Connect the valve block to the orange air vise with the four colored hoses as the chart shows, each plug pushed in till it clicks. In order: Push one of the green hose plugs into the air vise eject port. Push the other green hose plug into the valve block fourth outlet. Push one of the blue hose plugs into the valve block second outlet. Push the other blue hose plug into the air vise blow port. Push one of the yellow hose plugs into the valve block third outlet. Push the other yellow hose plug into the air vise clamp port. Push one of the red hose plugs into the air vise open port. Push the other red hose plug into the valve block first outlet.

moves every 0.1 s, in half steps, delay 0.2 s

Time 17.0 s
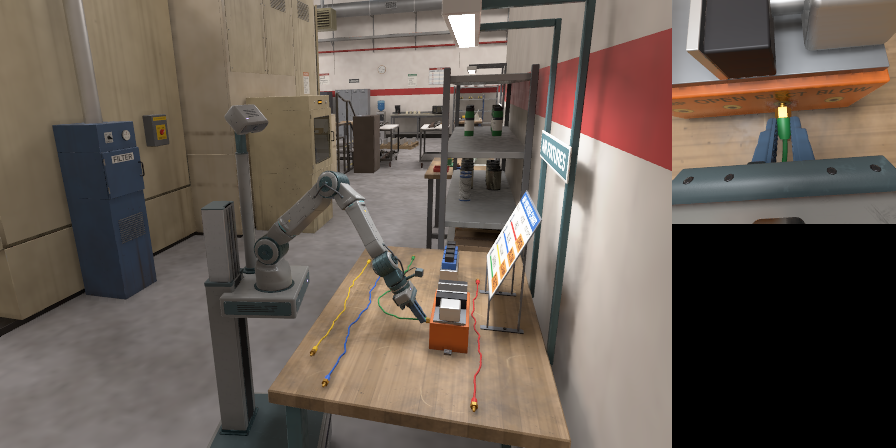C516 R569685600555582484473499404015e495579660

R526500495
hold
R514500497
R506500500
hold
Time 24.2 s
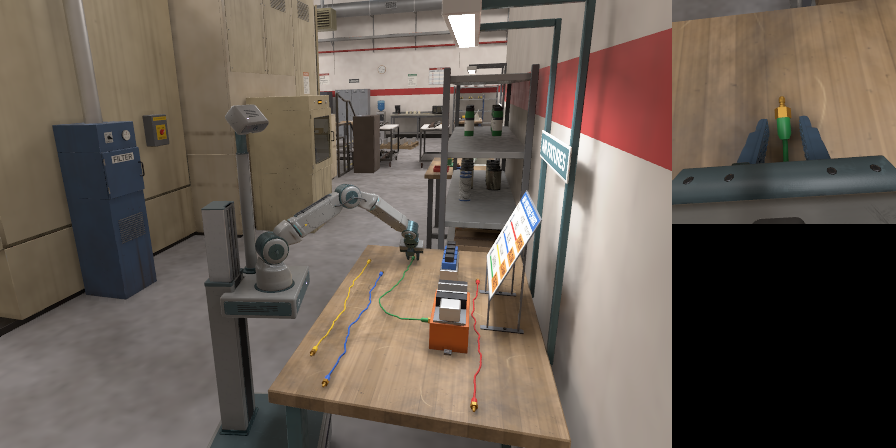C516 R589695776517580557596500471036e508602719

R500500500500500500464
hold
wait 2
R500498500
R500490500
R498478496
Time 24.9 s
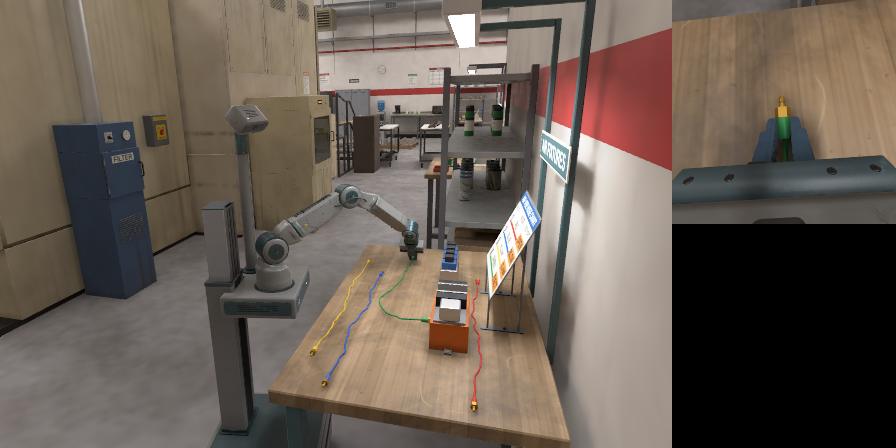C516 R589695776517580557596500471014e508602719

R497458478500508500500
R496442458500518500500
R492442436500532500500
R490456420500546500500
R487470411500556500500
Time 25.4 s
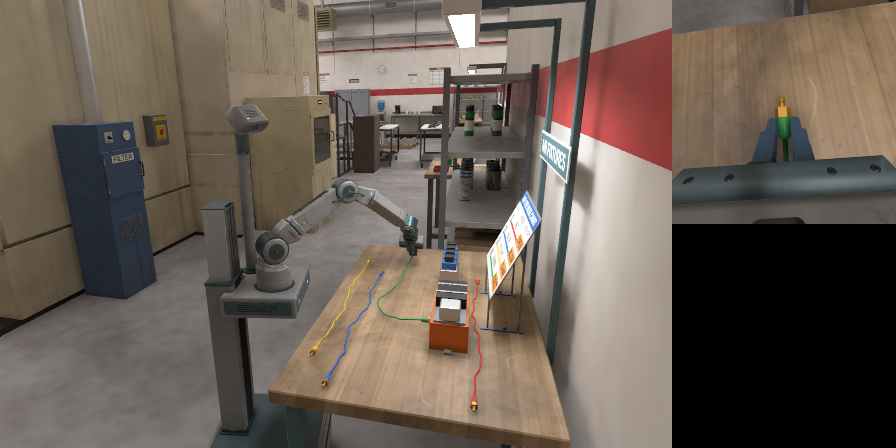C516 R588685770523580555592500462014e501590716

R487478405498558500500
R486486401498558502500e457452482
R484492401500558502500
R484498401498558500500
R484502401498558500500
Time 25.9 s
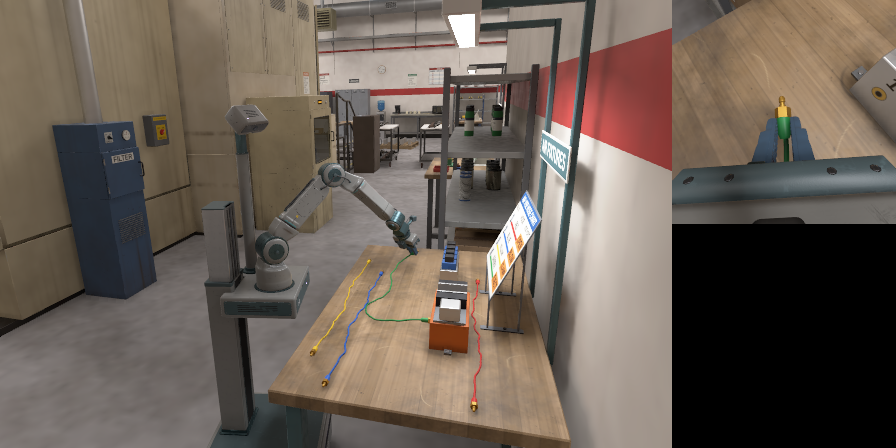C516 R584678741549580534556500417014e489575710

R484506401498558500500
R486512397498558500500
R488516398500558500500
R493522402500556500500
R507528409498550500500e508544578
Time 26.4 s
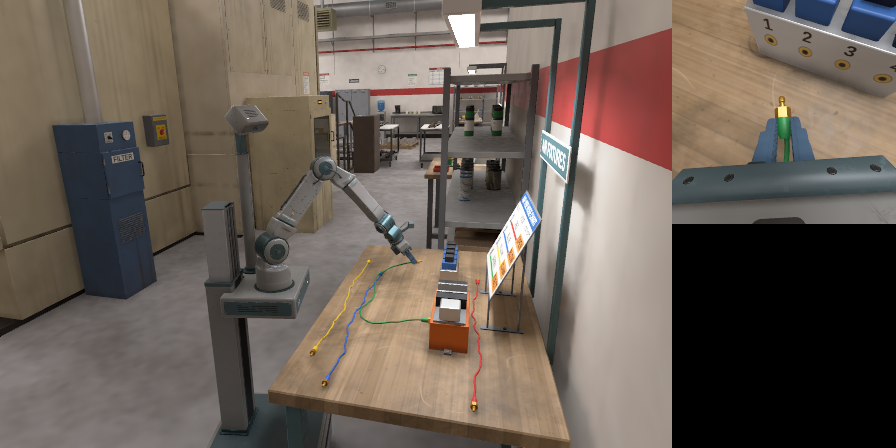C516 R580680716559580505509500400014e483571714

R520528423498542500500e520560579
R531520448498526500500
R536512472
R527504486500502500500
R516500493
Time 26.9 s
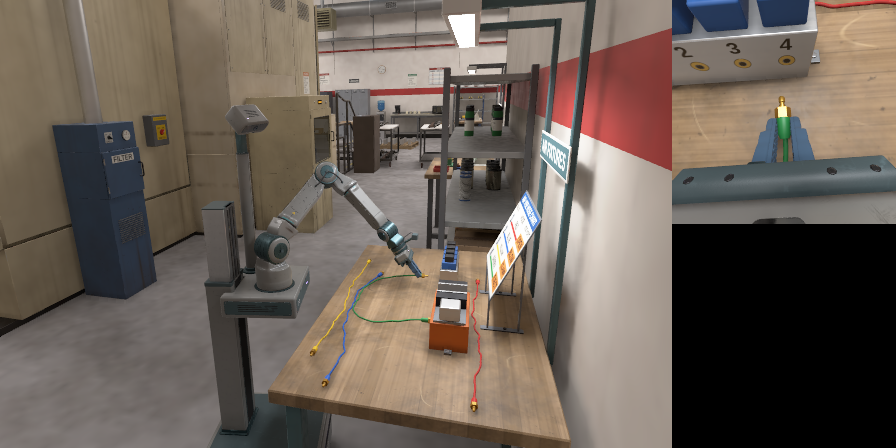C516 R584686696557581483473500404014e488584730

hold
hold
hold
R510494495
R517490489
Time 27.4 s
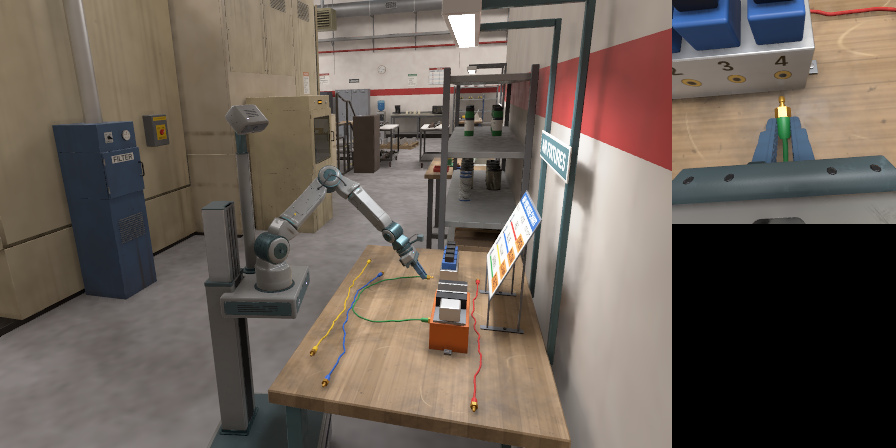C516 R588686695557581483472500404014e489585730

R519494489
R520496491
R518500495
R518500497
R516498495
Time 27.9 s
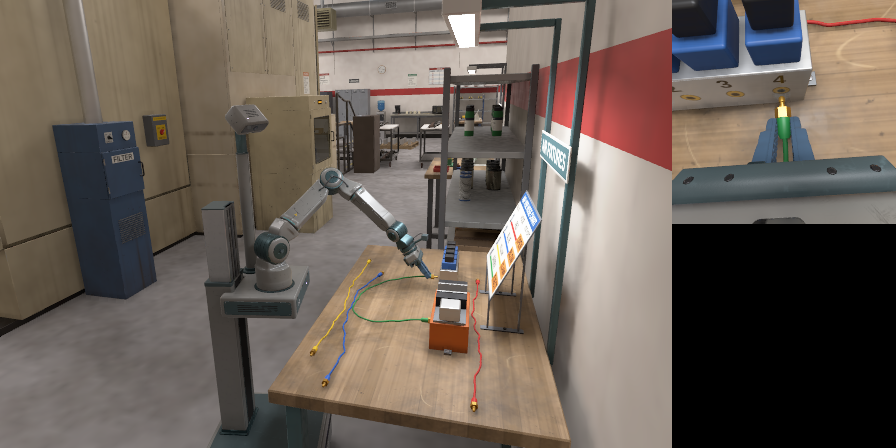C516 R593685693557581483472500404014e492589731

R514498495
R510500499
R508500500
hold
hold
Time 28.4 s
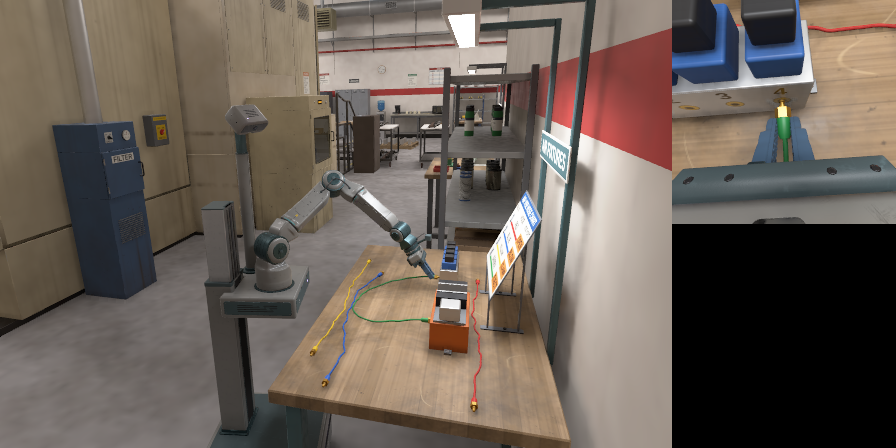C516 R595685692556581483472500404014e493591731

R516500497
R524500495
R526500495
R530500492
hold
hold
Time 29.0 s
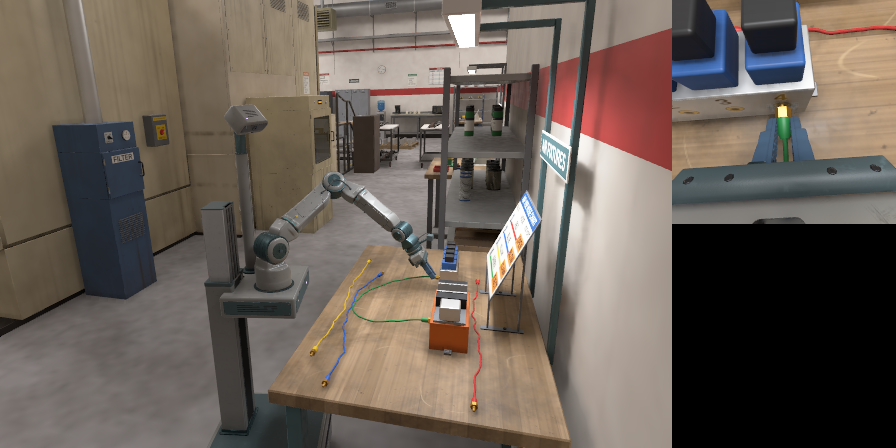C516 R597685691555582483472500404014e495594732

R514500497
R506500500
R504500500
hold
hold
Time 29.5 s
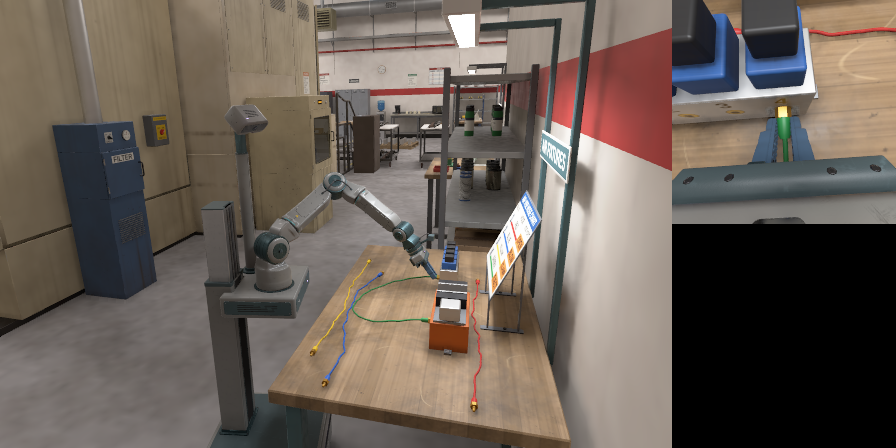C516 R597685691556581483472500404014e495593731

R502500500
R500500500500500498521
hold
hold
hold
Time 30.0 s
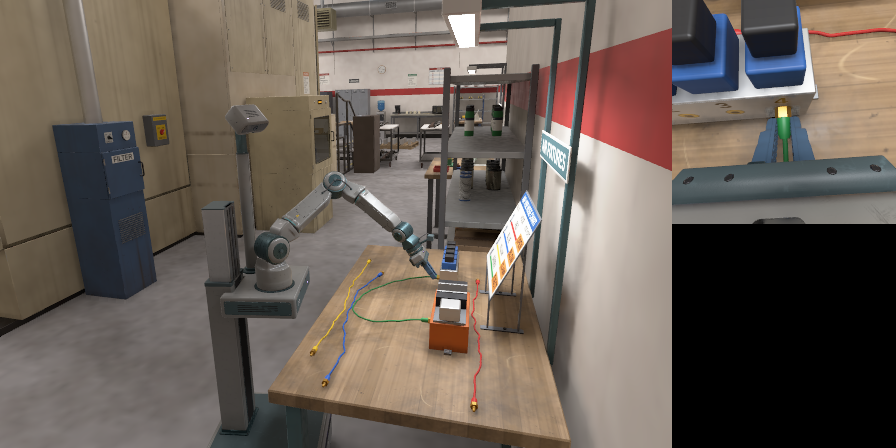C516 R597685691557581483472500404014e495592731

hold
hold
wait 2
R498498500
R496492502
R490482503
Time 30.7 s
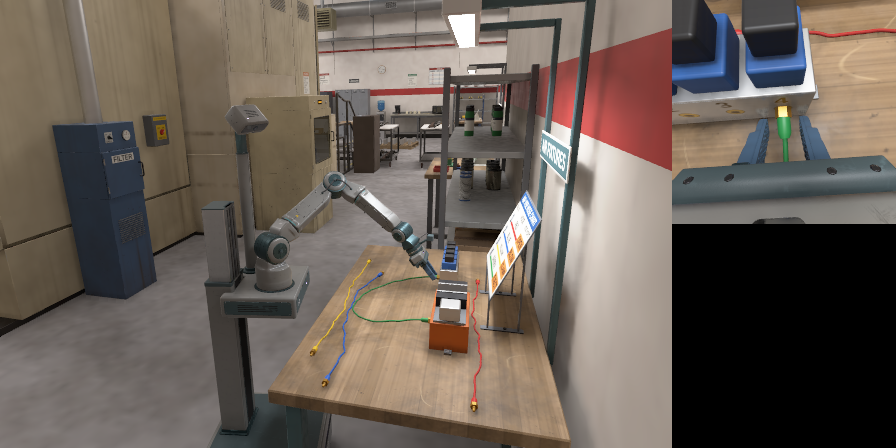C516 R597685692557581483472500404035e494592731

R472466508
R453454517500498500500
R437456526500488500500e441432483
R430466532500476500500e441414447
R426480536500462502500e449406407
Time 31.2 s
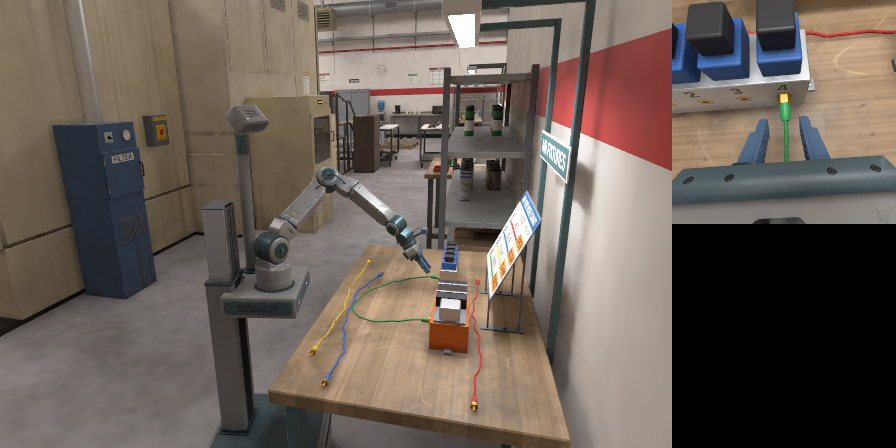C516 R585675696558580487478500402035e484582731

R424488542500452502500e459412374
R426492544500448502500e467432372
R426496544500448502500e469454404
R427504548500448502500e471472448
R425512552502446502500e475484479
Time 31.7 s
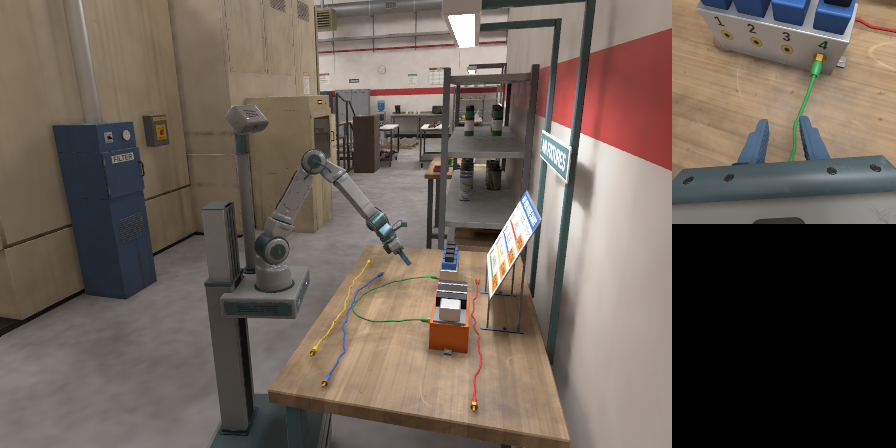C516 R567672707558581510518499402035e473561702

R425520554502444502500
R427526554500444502500
R437540554500444502500
R447552551500446502500
R464556538500456502500
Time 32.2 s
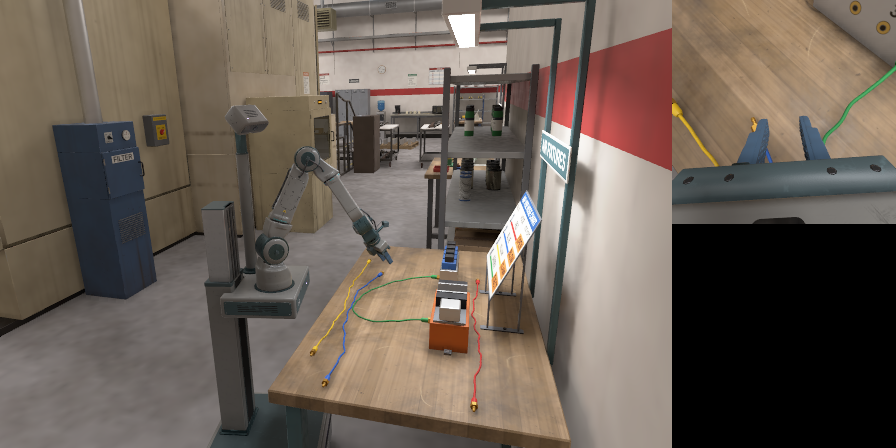C516 R547678721544581537565499424035e470559700

R483554523500466500500
R495540510500480500500
R498522504
R498508500
hold
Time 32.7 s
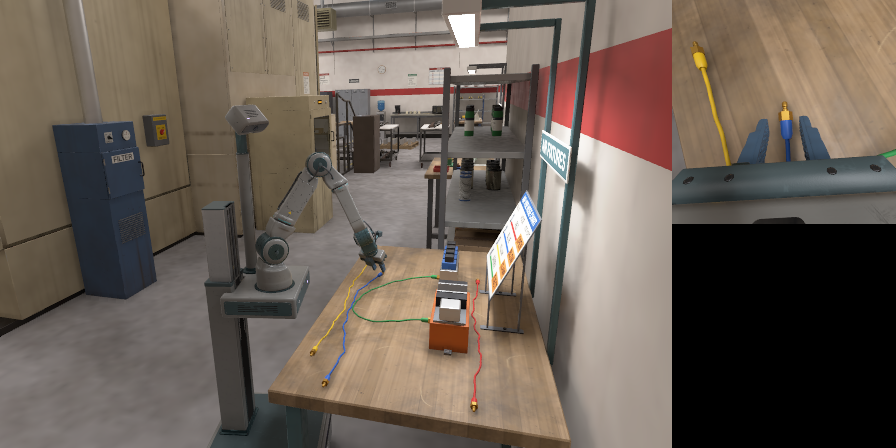C516 R543690727533582547583499444035e480566703

hold
hold
hold
R502504500
R504508498
R504510498
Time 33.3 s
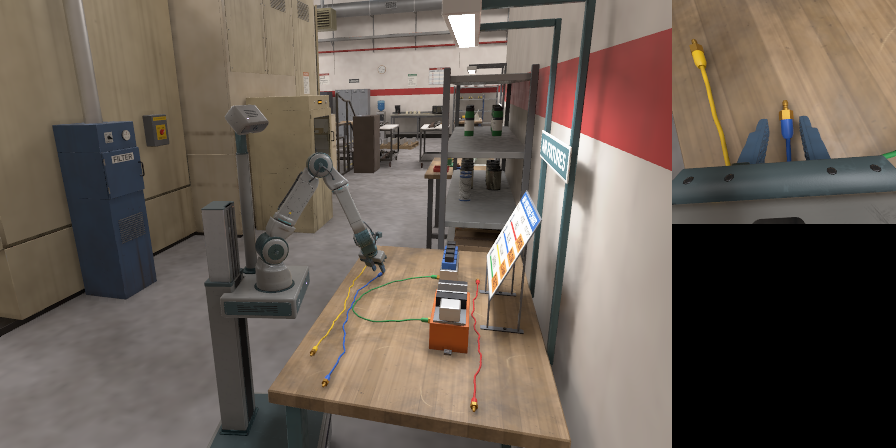C516 R543691727533582547583499444035e481566703

R502510498
R502512500
R500512500
R500510500
R500510500
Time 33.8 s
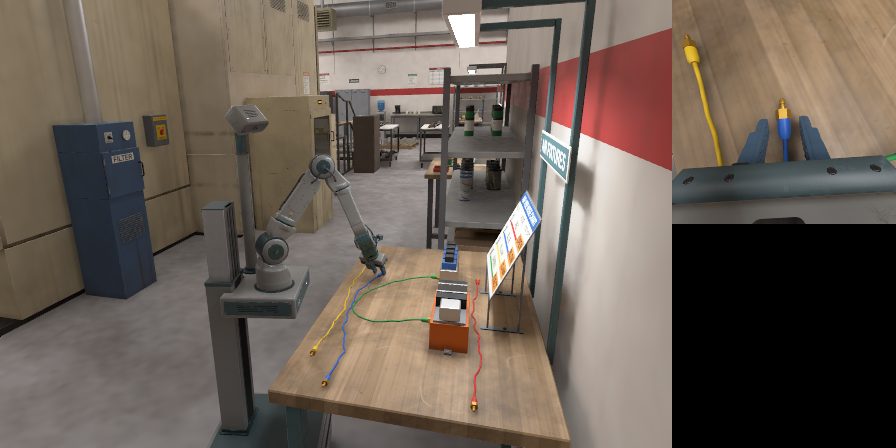C516 R543694727533582547583500444035e483568704

R500512500
R500512500
R500510500
R500500500
hold
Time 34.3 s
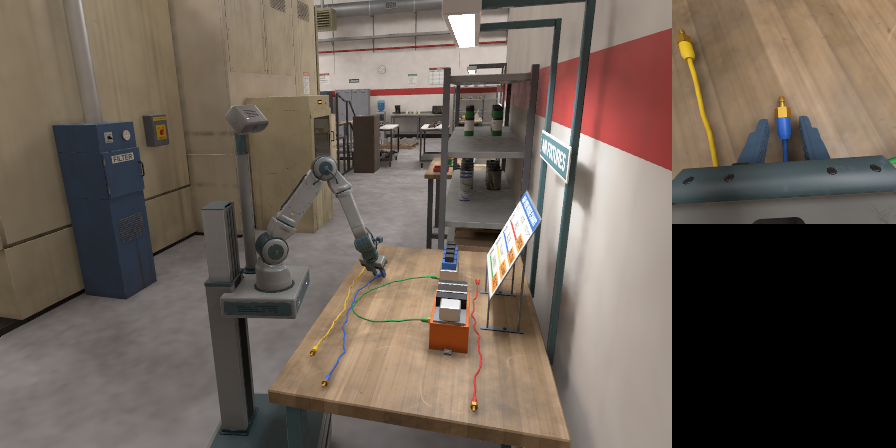C516 R543696727533581548583499444035e485569705

hold
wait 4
R500498500
hold
hold
hold
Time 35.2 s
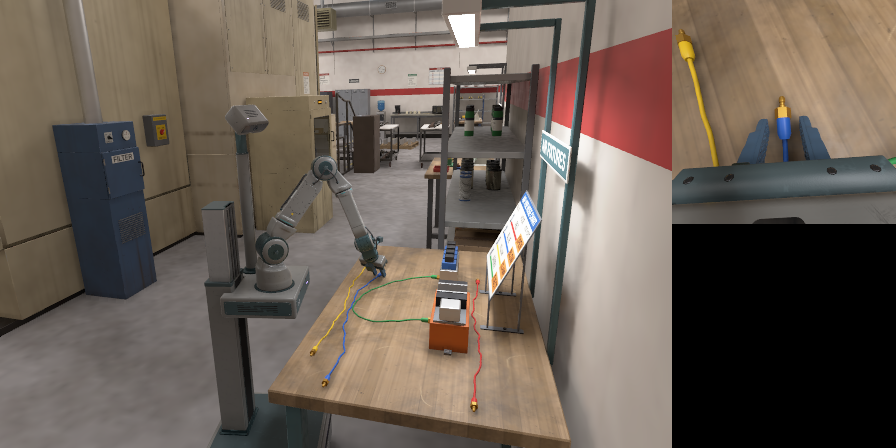C516 R543695727533582547583499443035e485569704

R500500500500500500465
hold
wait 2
R500496498
R500488498
R506474500500504500500
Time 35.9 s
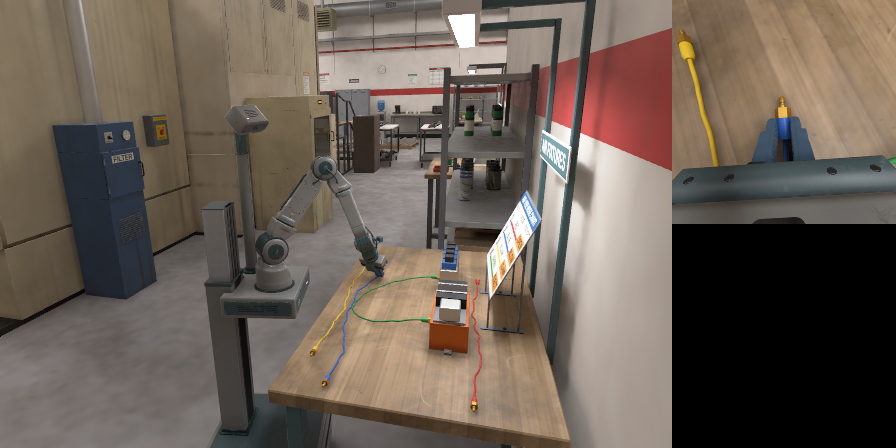C516 R543695727533582547583499444015e484569704

R514454501500510500500
R528442500500522500500
R544444500500540500500
R560456501500550500500
R570468500500554500500
